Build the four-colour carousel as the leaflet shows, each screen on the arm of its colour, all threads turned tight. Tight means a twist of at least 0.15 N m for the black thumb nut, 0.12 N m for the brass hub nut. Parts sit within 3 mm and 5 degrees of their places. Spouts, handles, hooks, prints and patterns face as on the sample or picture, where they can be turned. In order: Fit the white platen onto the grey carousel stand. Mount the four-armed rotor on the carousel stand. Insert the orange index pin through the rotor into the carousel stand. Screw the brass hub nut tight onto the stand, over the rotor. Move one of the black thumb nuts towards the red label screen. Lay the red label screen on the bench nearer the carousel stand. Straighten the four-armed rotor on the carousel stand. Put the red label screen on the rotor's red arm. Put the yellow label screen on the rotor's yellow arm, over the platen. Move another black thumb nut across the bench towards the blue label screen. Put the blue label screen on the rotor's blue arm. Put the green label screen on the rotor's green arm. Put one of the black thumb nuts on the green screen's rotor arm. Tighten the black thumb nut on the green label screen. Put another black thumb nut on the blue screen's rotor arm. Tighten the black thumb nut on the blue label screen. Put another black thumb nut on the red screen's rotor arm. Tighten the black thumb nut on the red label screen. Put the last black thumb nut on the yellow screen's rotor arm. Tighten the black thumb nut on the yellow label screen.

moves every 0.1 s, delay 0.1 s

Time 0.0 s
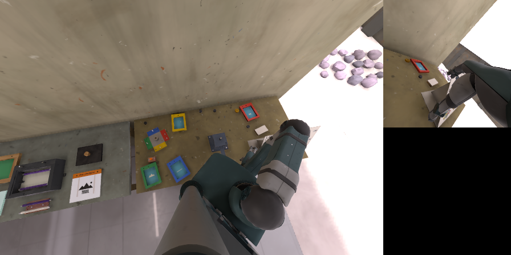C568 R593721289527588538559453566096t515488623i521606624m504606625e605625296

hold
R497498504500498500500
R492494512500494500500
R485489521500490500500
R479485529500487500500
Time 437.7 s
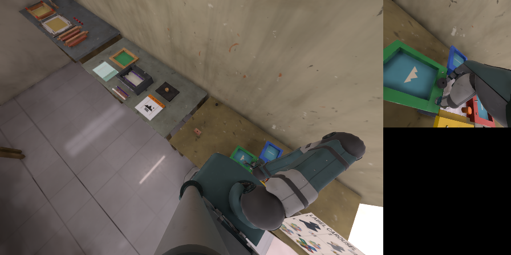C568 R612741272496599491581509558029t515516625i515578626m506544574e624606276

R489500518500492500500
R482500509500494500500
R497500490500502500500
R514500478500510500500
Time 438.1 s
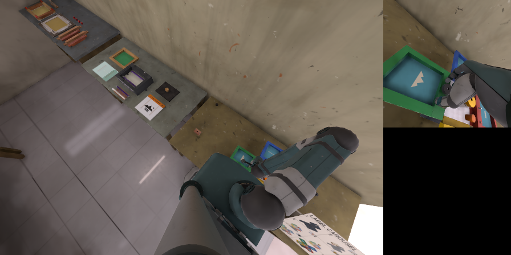C568 R609741275497599490576509564029t515516625i515577626m506544574e622606280

R514500492500505500500
R504500513500497500500
R489500518500493500500
R482499509500494500500
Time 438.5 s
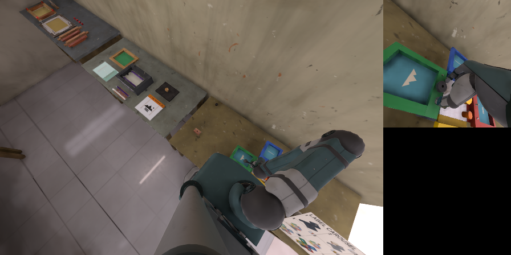C568 R612741275497599490578509561029t515516625i515577626m506544574e623605277

R496499490500502500500
R514500478500509500500
R514501492500505500500
R504500512500497500500
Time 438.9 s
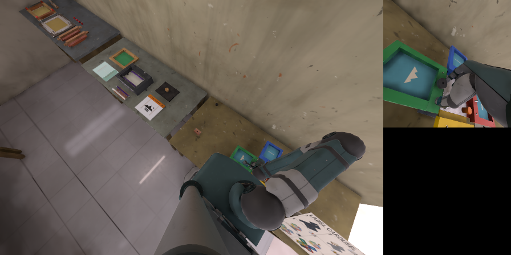C568 R612741271496599490581509558030t515516625i515578626m506544574e624606276

R489500517500493500500
R482500509500494500500
R497500490500502500500
R514500478500509500500
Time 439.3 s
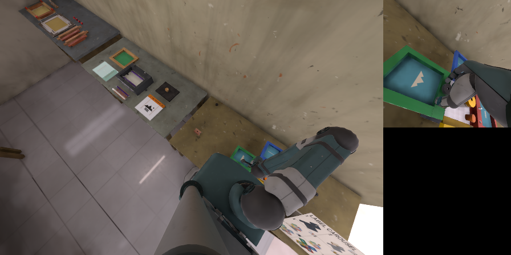C568 R609741275497599490576509564029t515516625i515577626m506544574e622606280

R514500492500505500500
R504500512500497500500
R489500518500493500500
R482500509500494500500
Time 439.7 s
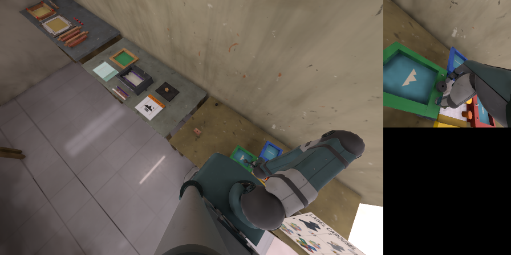C568 R612741275497599490578509561029t515516625i515577626m506544574e623605277

R496500490500502500500
R514500478500509500500
R514500492500505500500
R504500512500497500500
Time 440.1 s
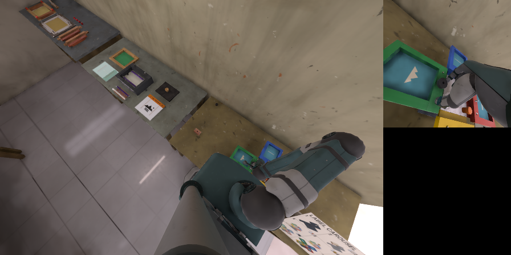C568 R612742271496599490581509558030t515516625i515578626m506544574e624606276

R490500517500493500500
R483500509500494500500
R496500490500502500500
R513500478500509500500
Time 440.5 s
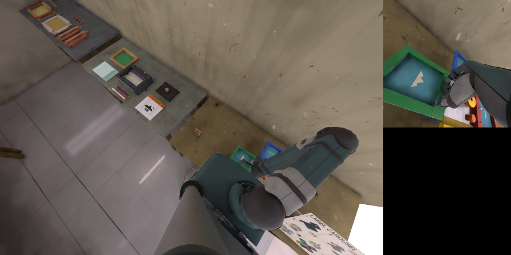C568 R609741275497599490576509564029t515516625i515577626m506544574e622606280

R514500492500505500500
R504500512500497500500
R489500518500493500500
R483500509500494500500
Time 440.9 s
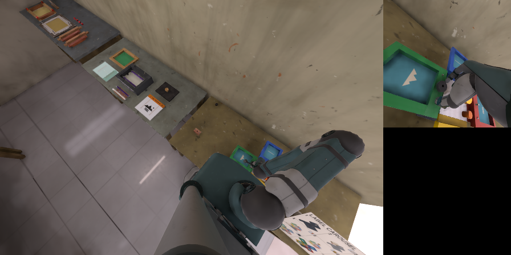C568 R611742275497599490577509563029t515516625i515577626m506544574e622605279

R497500490500502500500
R514500478500510500500
R514500492500505500500
R504499512500497500500
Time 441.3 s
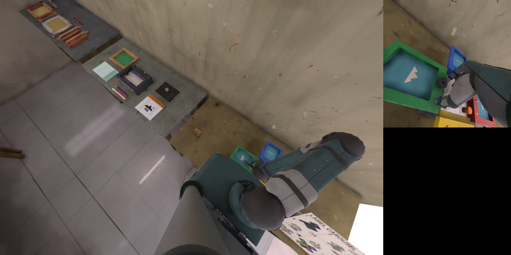C568 R612742271496599490581509558030t515516625i515578626m506544574e624606276

R489499518500493500500
R482500509500494500500
R496500490500502500500
R514500478500509500500
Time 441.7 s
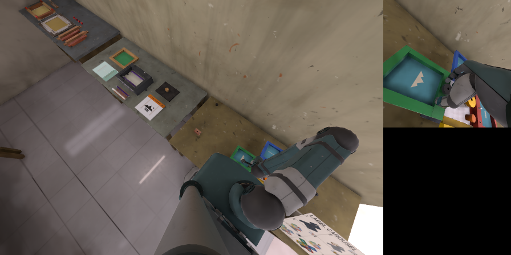C568 R609741275497599490576509564029t515516625i515577626m506544574e622606280

R514500492500505500500
R506500512500497500500
R500500515
hold
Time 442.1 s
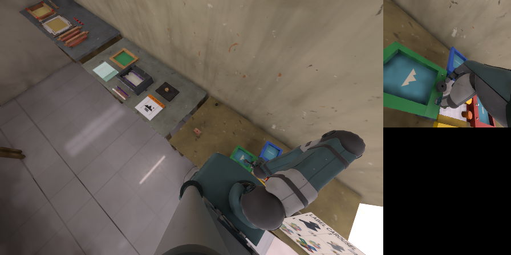C568 R613741275497599490579509561029t515516625i515577626m506544574e623605277

hold
hold
hold
hold
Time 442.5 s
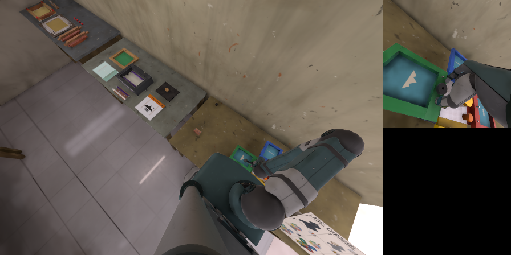C568 R613741275496599490579509561029t515516625i515577626m506544574e623605278

R488499504500496500500
R481499504500493500500
R495499491500501500500
R513500480500509500500
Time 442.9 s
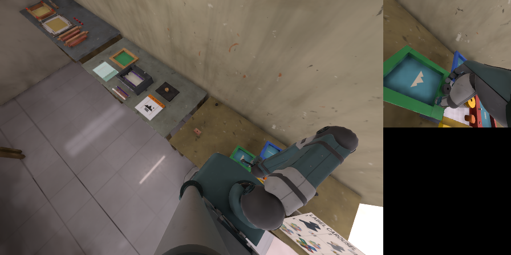C568 R609741276497599490575509565029t515516625i515577626m506544574e621605281

R514500492500505500500
R504500511500496500500
R490500517500493500500
R482500510500494500500
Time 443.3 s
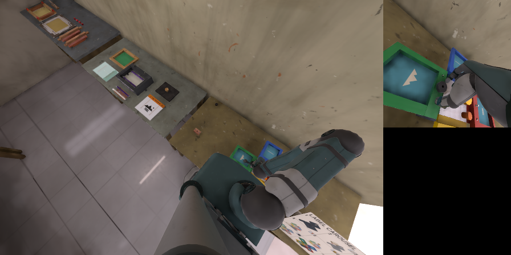C568 R612741275497599490577509563029t515516625i515577626m506544574e623605278

R496500491500502500500
R514500478500509500500
R515500492500505500500
R504500512500497500500
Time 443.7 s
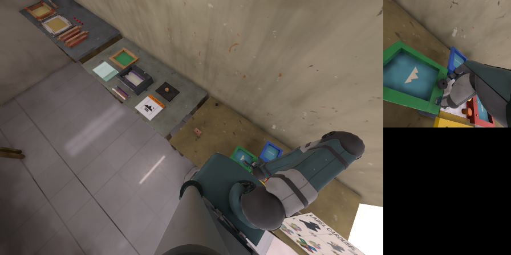C568 R612741272497599490580509559030t515516625i515578626m506544574e624606277

R489500517500493500500
R482500509500494500500
R496500490500502500500
R514500478500509500500
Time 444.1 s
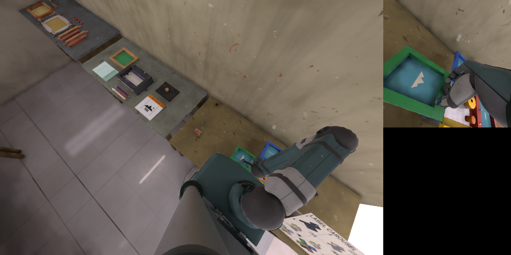C568 R609741275497599489575509565029t515516625i515577626m506544574e621605280

R514500492500505500500
R504500512500497500500
R489500517500493500500
R482500509500494500500
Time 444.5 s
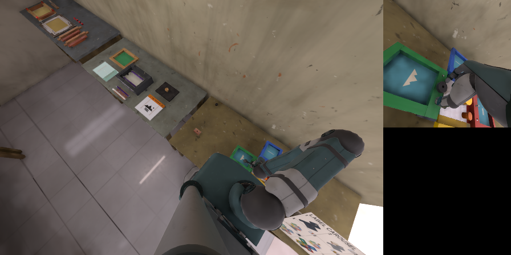C568 R612741275497599490577509563029t515516625i515577626m506544574e623605278

R497500490500502500500
R514500478500510500500
R514500492500505500500
R504500513500496500500
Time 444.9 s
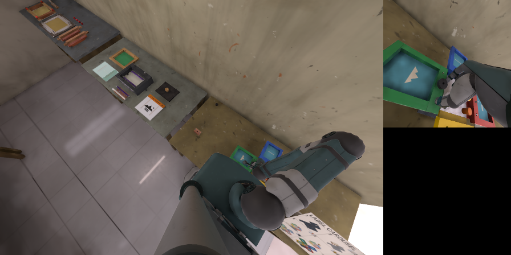C568 R612741271496599490580509559030t515516625i515578626m506544574e624606276

R489500518500493500500
R482500509500494500500
R497500490500502500500
R514500478500510500500
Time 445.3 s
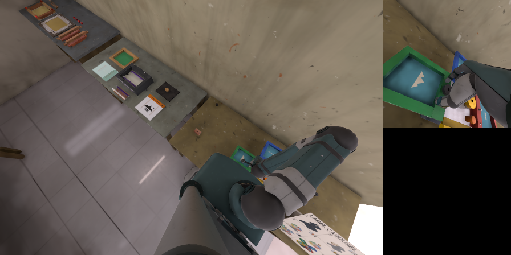C568 R609741275497599489575509565029t515516625i515577626m506544574e621605280

R514500492500506500500
R503500512500497500500
R489500517500492500500
R483500509500493500500
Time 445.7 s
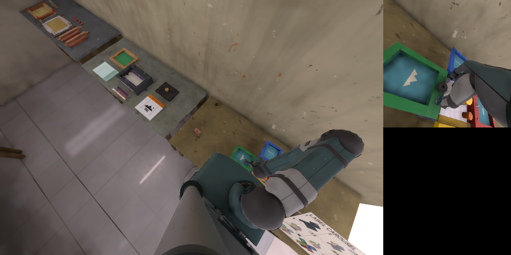C568 R612741275497599490578509562029t515516625i515577626m506544574e623605278

R497500490500502500500
R514500478500510500500
R514500492500505500500
R503500513500497500500
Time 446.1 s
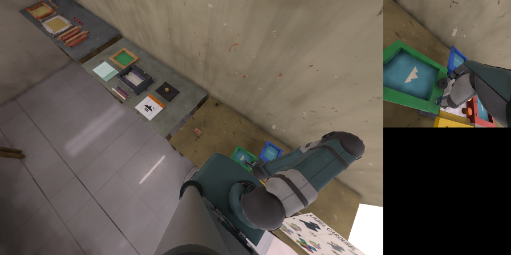C568 R612741271496599490580509559030t515516625i515578626m506544574e624606276

R489500518500493500500
R482499509500494500500
R496499490500502500500
R514500478500509500500
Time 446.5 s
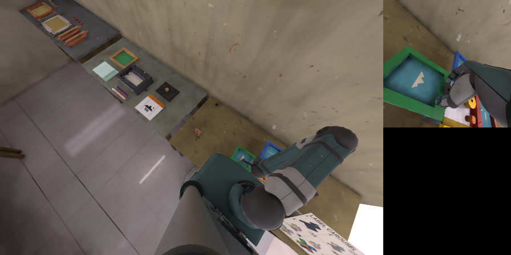C568 R609741275497599490576509565029t515516625i515577626m506544574e621605280

R515501492500505500500
R504500512500497500500
R489500517500493500500
R482500509500494500500
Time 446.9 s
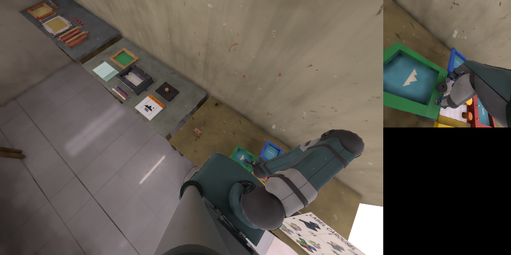C568 R612741275497599490578509563029t515516625i515577626m506544574e623605278

R496500490500502500500
R514500478500509500500
R514500492500505500500
R504500513500497500500
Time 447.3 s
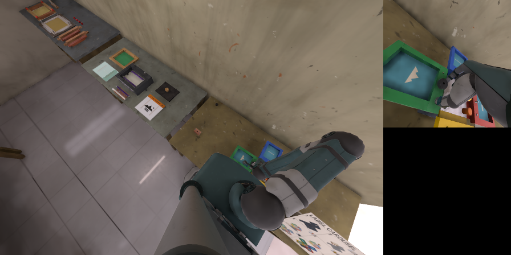C568 R612741271497599490580509559030t515516625i515578626m506544574e624606276

R489500518500493500500
R482500509500494500500
R497500490500502500500
R514500478500509500500
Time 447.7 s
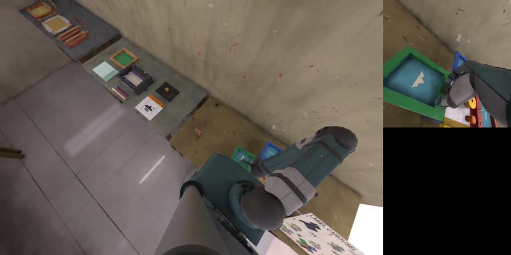C568 R609741275497599490576509565029t515516625i515577626m506544574e621606280

R514500492500505500500
R504500512500497500500
R489500517500493500500
R482500509500494500500
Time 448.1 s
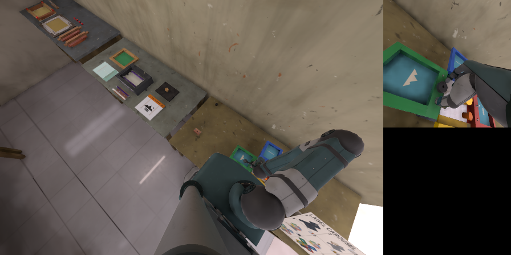C568 R612742275497599490578509563029t515516625i515577626m506544574e623605278

R497500490500502500500
R514500478500509500500
R514500492500505500500
R505500512500497500500
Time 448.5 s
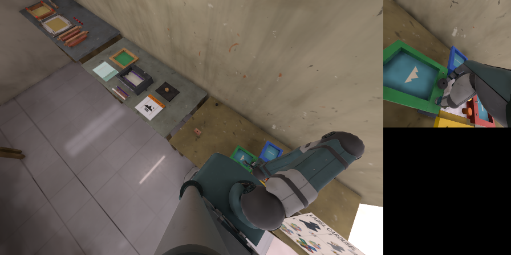C568 R612742271496599490580509559030t515516625i515578626m506544574e624606276

R500499515
R500499507
hold
hold
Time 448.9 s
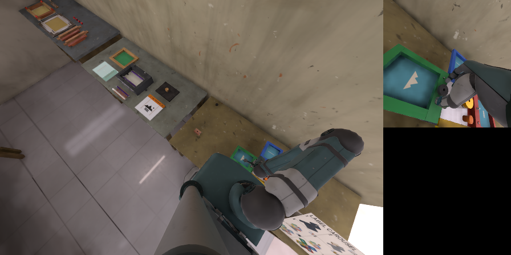C568 R613741275497599490578509562029t515516625i515577626m506544574e623604278

hold
hold
R488500503500496500500
R482500502500495500500
